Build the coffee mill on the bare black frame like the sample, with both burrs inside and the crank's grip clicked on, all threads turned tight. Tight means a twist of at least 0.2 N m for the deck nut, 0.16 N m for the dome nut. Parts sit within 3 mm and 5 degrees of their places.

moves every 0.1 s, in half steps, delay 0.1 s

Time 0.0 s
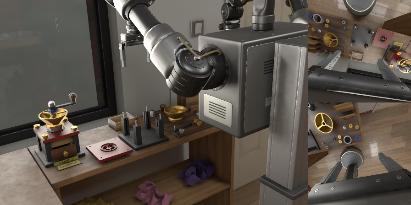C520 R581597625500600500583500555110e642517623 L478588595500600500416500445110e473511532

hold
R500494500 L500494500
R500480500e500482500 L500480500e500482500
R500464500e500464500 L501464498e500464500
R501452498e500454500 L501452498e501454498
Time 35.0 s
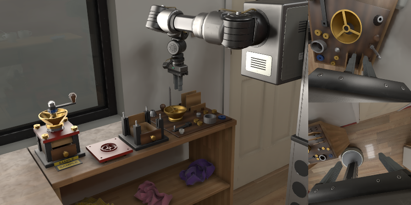C520 R632582689500600500585500553110e693502686 L525639661500600500447500585022e506545609

L552518561
L538520543
L520522522
L507516508
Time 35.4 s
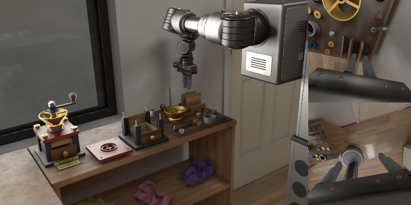C520 R633582690500600500585500553110e693502686 L537643674500600499446501584022e522550620

L499508502
hold
hold
hold
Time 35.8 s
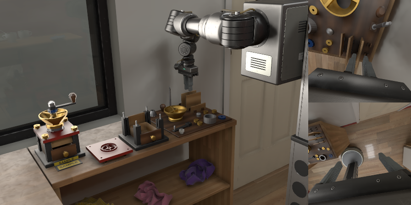C520 R632582689500600500585500553110e693502686 L537645675500600499446501584022e524552621

hold
hold
hold
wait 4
L500512500
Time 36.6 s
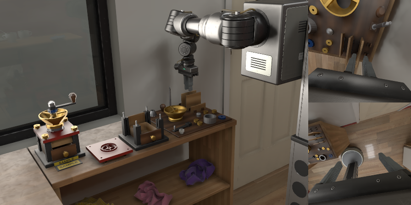C520 R632582689500600500585500553110e693502686 L537645675500600500446500584022e524552621

L501524498
L501532498502500501500
L500532500
L500528500
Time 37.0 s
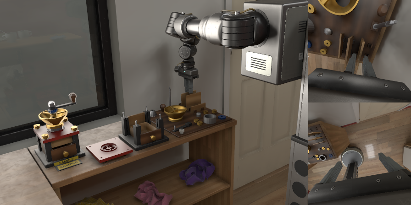C520 R632582689500600500585500553110e693502686 L538649675500600500446500584022e524555621

L500518500
L500508500
hold
hold
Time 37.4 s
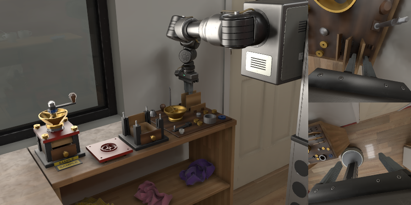C520 R632582689500600500585500553110e693502686 L538654675500600500446500584022e525558621

L500500500500500500478
hold
hold
hold
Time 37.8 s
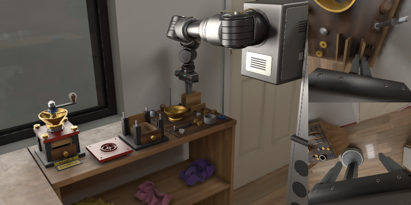C520 R632582689500600500585500553110e693502686 L538654675500600500446500584005e525558621

hold
hold
L500484500
L500464500
L498436499e488448498
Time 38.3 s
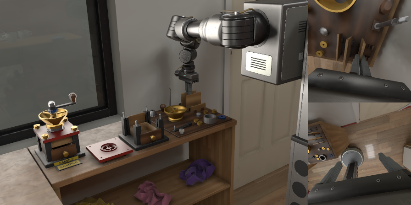C520 R632582690500600500585500553110e693502686 L538653675500600500446500584005e525557621

L498414495500502500500
L490406481498510499500
L480412465498518499500
L468428445500530500500
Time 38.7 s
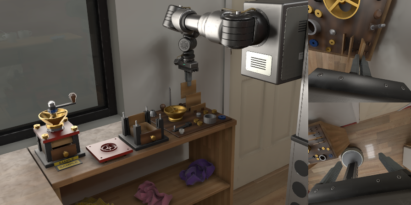C520 R633582690500600500585500553110e693502686 L537637673500600500449500586005e520545619

L459448428500540500500
L452468419498546499500
L449482412498550499500
L448488409500552500500e432470423
